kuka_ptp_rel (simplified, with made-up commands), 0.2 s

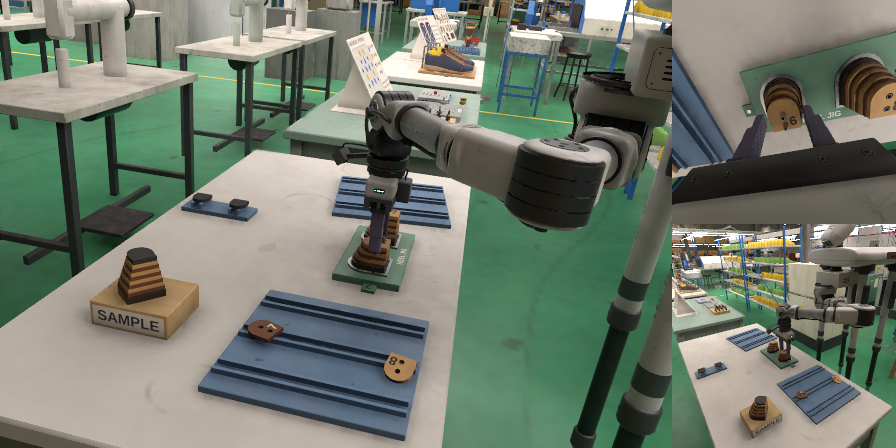R joints -82 94 88 133 86 89 -58, 576 93 70, 0 0 -100, 11 -99 0, 52. Torso joints 612. Base. Camera 345 1025 494, 29 -87 -39, -93 -35 8

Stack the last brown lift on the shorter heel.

PTP_REL {A1 -0.16, A2 0.65, A3 -1.34, A4 -0.17, A5 -1.38, A6 0.58, A7 0.25}
